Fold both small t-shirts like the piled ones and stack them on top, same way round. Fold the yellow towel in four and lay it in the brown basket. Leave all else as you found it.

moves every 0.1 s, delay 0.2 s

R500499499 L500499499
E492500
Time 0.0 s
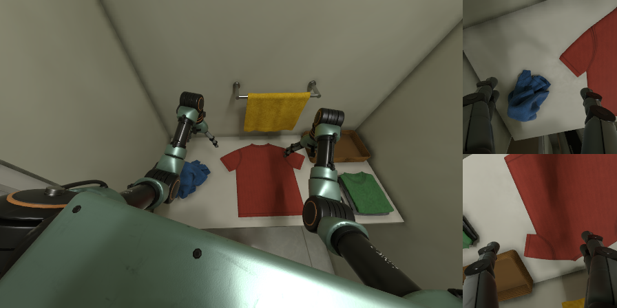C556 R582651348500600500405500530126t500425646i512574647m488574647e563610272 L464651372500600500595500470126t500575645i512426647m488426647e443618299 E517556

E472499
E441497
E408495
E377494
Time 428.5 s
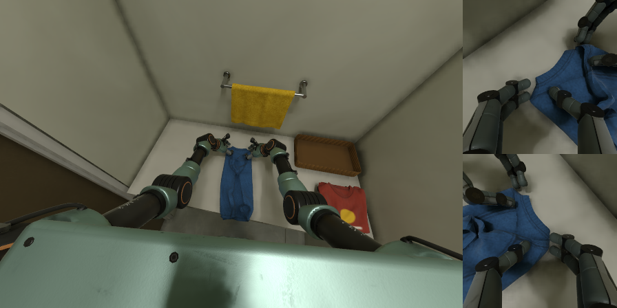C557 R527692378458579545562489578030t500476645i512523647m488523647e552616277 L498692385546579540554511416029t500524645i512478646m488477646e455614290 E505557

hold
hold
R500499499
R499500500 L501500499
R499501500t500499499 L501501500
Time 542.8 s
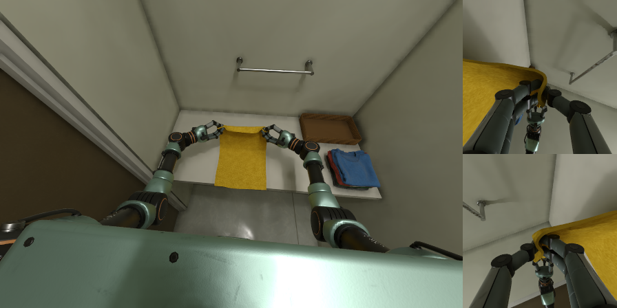C557 R544652382430519569495595469000t500494645i512503647m488505647e572621266 L486652388582519554501405532000t500509646i512495647m488497645e436622280 E505557

R499506479498498496500 L499507479499503504500
R499508479498498496500 L498508479499503504500
R499509479498497496500 L498508479499502504500
R499511479498497495500 L499510479499502505500
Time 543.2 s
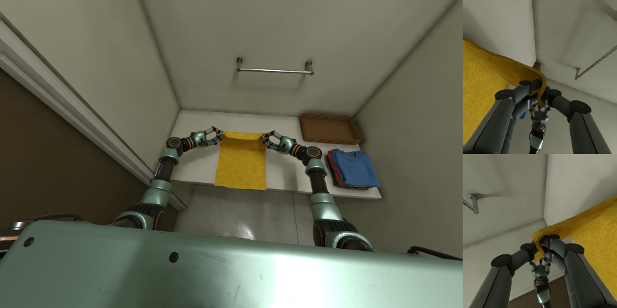C557 R544654374429524567500594466000t500494645i512503647m488505647e572625258 L486654379583524551507406533000t500509646i512495647m488497645e434625271 E505557

R499511480498497494500 L499512480499503506500
R499511481498497494500 L499512481499503506500
R499513481497497494500 L499513481498503506500
R499513481497497494500 L499512481498503506500
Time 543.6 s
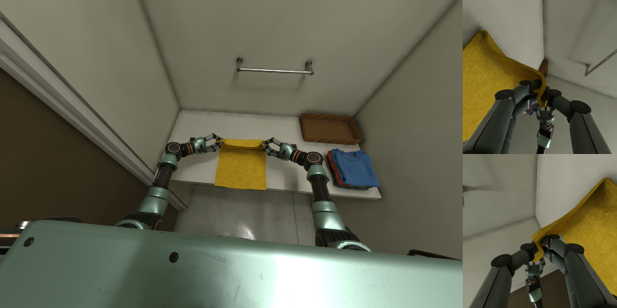C557 R543659366429531563508593464000t500494645i512503647m488505647e573627252 L485659371582531548515407534000t500509646i512495648m488497645e433627265 E505557

R499513481497497494500 L499512482499503506500
R499512482498497494500 L499513482499503507500
R498513482498497494500 L499513482499503507500
R498513482498497494500 L499513482499504507500
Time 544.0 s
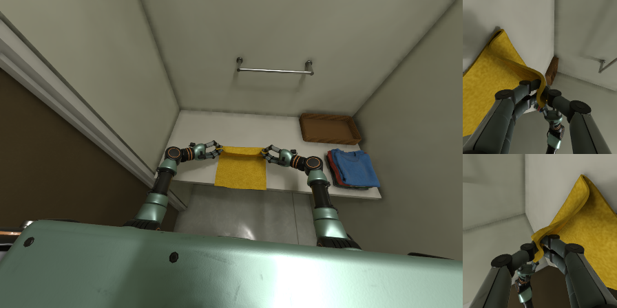C557 R543665358429540559518590460000t500494645i512503647m488505647e573628246 L485665364581539544524410535000t500509646i512495648m488497645e432628260 E505557

R499514482498497493500 L499514482499504507500
R499513482498497493500 L499514482499503507500
R499514482498496494500 L499513482499503507500
R498514482498496493500 L499514482499504507500
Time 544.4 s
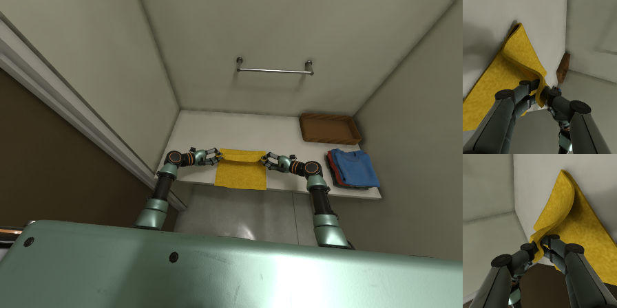C557 R542671351431548555527587459000t500494645i512503647m488505647e572629242 L484671357578548540535413535000t500509646i512495648m488497645e432629256 E505557

R499514483498496493500 L499514483499504507500
R499514484498496493500 L499514483499504507500
R499515483498496492500 L499515483500504508500
R498515483498496492500 L499515483500504508500
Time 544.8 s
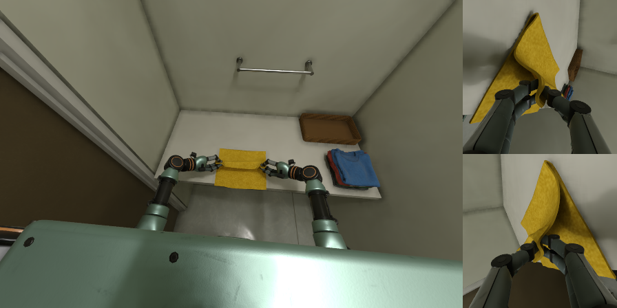C557 R542677344433556549538583458000t500494645i512503647m488505647e571629238 L484677350575556535545418534000t500509646i512495648m488497645e433630252 E505557

R498514483498496493500 L499515483499504508500
R499515483498496493500m500477487 L499515483499504508500
R499514484498496493500 L500513484500504507500
R499511487498497494500 L500511486500503506500
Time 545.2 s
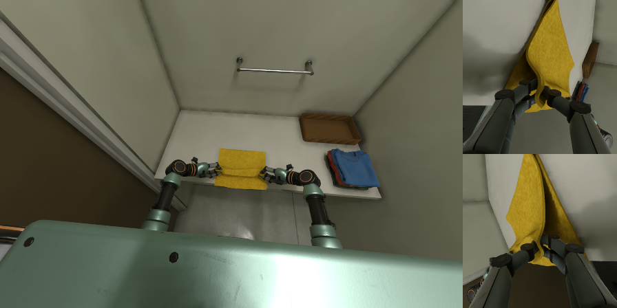C557 R541684337437564544548577458000t500494645i512503647m488505646e569630235 L483684343570564530556424532000t500509646i512495648m488497645e435630248 E505557

R499507490499498496500 L499508490500502504500
R499503495
hold
R500500499500500499500 Lt500470481
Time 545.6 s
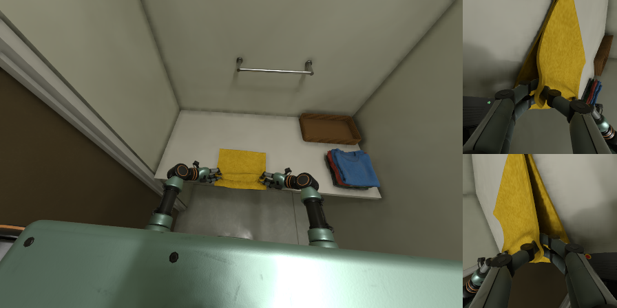C557 R541688333440569540555572459000t500494645i512503647m488505646e567630232 L483689338567569528563428530000t500509646i512495648m488497645e437631245 E505557

L500499499
R500499499
hold
hold
hold
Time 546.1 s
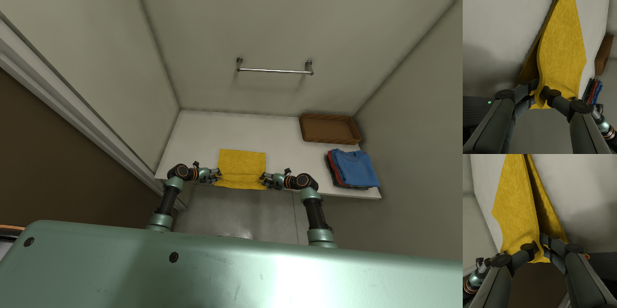C557 R541689332440570540556572459000t500494645i512503647m488505646e567630232 L483689338567569528563428530000t500509646i512495648m488497645e437631244 E505557

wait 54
R500500499 L500500499
R500501499 L500502499
R500503499 L500503499
R500504499 L500504500
R500504499 L500504500
R500504499 L500504499
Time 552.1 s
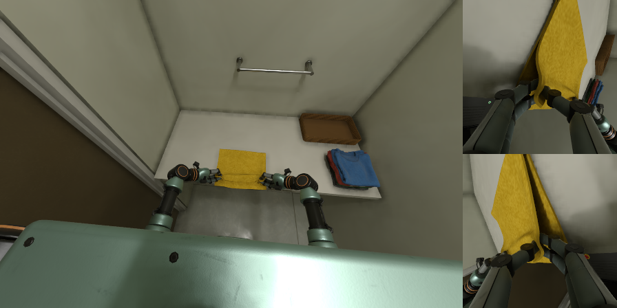C557 R541690332440570540556572459000t500494645i512503647m488505646e567630232 L483690338567569528563428530000t500509646i512495648m488497645e437631245 E505557

R500503500 L500503499
R500502500
L499500499
L499500499
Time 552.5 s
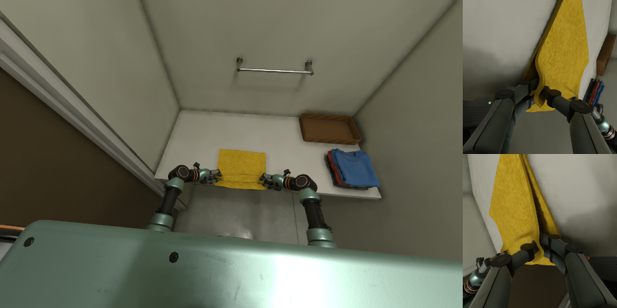C557 R541692332440569540556572459000t500494645i512503647m488505646e567630233 L483692338567569528563428530000t500509646i512495648m488497645e437631245 E505557

hold
hold
hold
hold
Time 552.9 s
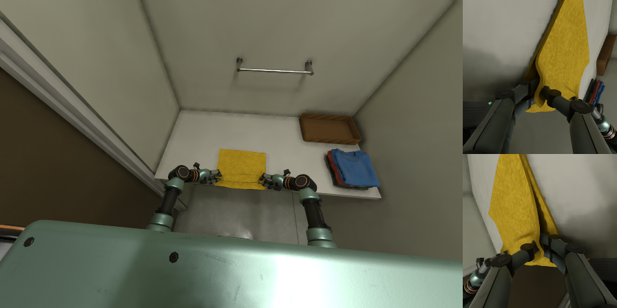C557 R541692333440570540556572459000t500494645i512503647m488505646e567630233 L483692338567569528563428530000t500509646i512495648m488497645e437631245 E505557

hold
R500500499 L500500499
R500501499
R500501499 L500501499
R500502499
L500501499
R500502499
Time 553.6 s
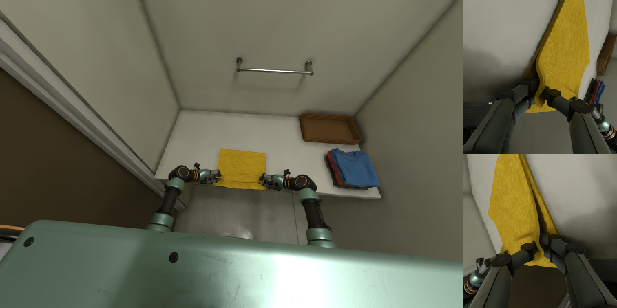C557 R541692333440569540556572459000t500494645i512503647m488505646e567630233 L483692338567569528563428530000t500509646i512495648m488497645e437631245 E505557

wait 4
R500501498
R499501497 L500500497
R499501494 L500500495
R499501492 L499500493
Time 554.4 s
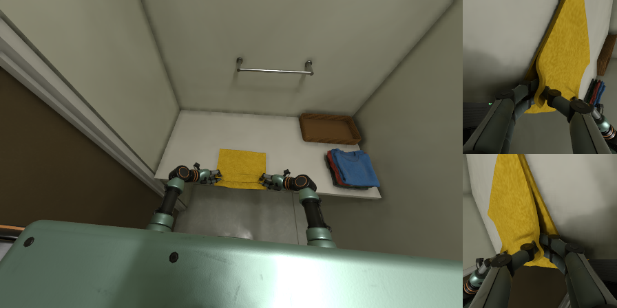C557 R541693333440570540556572459000t500494645i512503647m488505646e567630234 L483693338566569528563428529000t500509646i512495648m488497645e437631246 E505557

R500501492 L499500492
R500501492 L499500492
R499501492 L499501493
R499501492 L499500494
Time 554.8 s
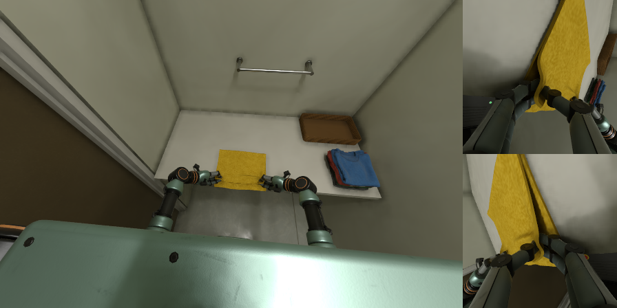C557 R541693331440570540556572459000t500494645i512503647m488505646e566630231 L483693336566569528563428529000t500509646i512495648m488497645e437631244 E505557

R499501493 L499500494
R500501495 L500500495
L500500497
hold
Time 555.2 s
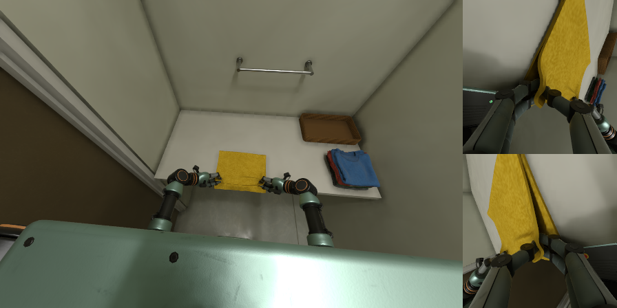C557 R540693329440570540556572459000t500494645i512503647m488505646e566630229 L482693334566569528563428529000t500509646i512495648m488497645e437631242 E505557

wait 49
R500499497501500502500 L500499498501500498500
R501498495502499503500 L500498497502501497500
R501497493503499505500 L499497495503501495500
R501496493505499507500 L499496494504501493500
